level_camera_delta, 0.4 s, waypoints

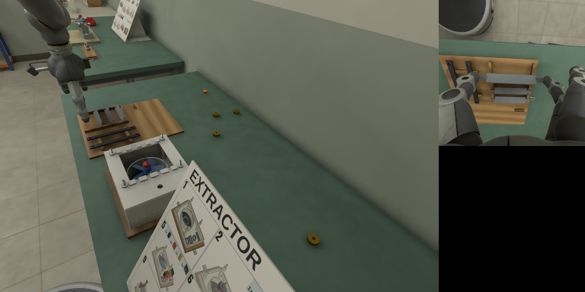R -460 430 738, 0 100 2, -52 -2 85, 135, tips 0 -81 176, 30 116 164, 0 77 178, -30 114 165. Base. Camera 511, 3 63 78, 100 -5 0

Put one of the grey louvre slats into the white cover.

R551458441499500500486t500503501i500494503m500496501r500496502 B500500500
